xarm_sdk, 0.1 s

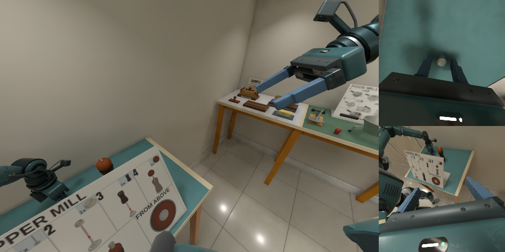R 363 -241 475, 22 76 -61, 94 -33 -7, 110. L 459 457 24, -1 0 -100, -50 -87 0, 44. Base. Camera 117 -14 577, 82 -14 -56, -16 -99 0
right.set_servo_cartesian([362.6, -240.9, 475.1, -173.8, -52.0, 66.0])
right.set_gripper_position(850)
left.set_servo_cartesian([459.0, 457.5, 24.0, 179.8, 0.4, -29.8])
left.set_gripper_position(344)
base.move(0.0, 0.0, 0.0)

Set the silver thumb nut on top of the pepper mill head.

right.set_servo_cartesian([362.5, -241.0, 475.2, -173.8, -52.0, 66.0])
left.set_servo_cartesian([459.1, 457.3, 22.0, 179.9, 0.3, -29.7])
base.move(-0.2, 0.1, 0.0)
